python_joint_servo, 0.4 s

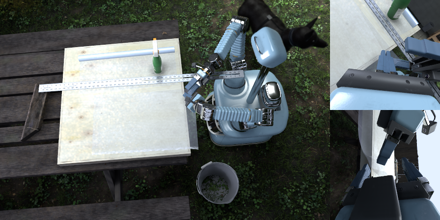R joints -102 0 -47 107 -63 21 -36, 428 108 856, 74 63 -22, 17 14 98, 94. L joints 6 -7 15 88 29 69 142, 449 133 840, 41 -72 -55, -71 -63 30, 2. Torso joints 99. Camera 550 877 2429, 1 -39 -92, -100 8 -5
right.servo_j([-1.785, -0.008, -0.823, 1.866, -1.107, 0.361, -0.637])
right.gripper.move(0.094)
left.servo_j([0.101, -0.129, 0.260, 1.535, 0.498, 1.201, 2.474])
left.gripper.move(0.002)
torso.move(0.099)

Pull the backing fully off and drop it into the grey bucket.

left.servo_j([0.104, -0.128, 0.243, 1.564, 0.545, 1.218, 2.458])
left.gripper.move(0.004)
